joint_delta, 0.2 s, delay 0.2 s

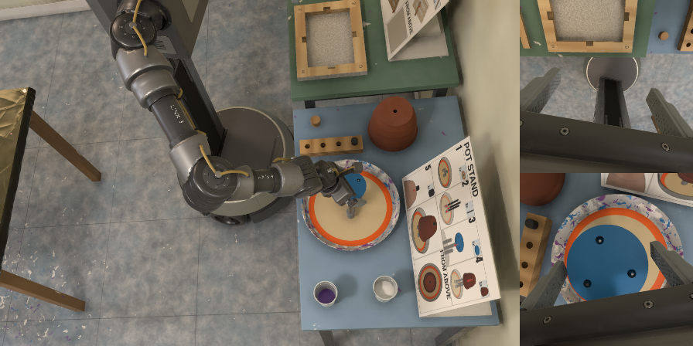R joints 69 53 -104 86 -31 -5 -102, 577 -355 164, 36 31 -88, 64 -76 0, 106. L joints 108 21 -97 138 -77 11 -152, 361 139 414, 0 0 -100, 0 -100 0, 110. Torso joints 908. Camera 660 -912 1549, -23 37 -90, 97 21 -16

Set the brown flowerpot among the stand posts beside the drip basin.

R543527515555448486534500
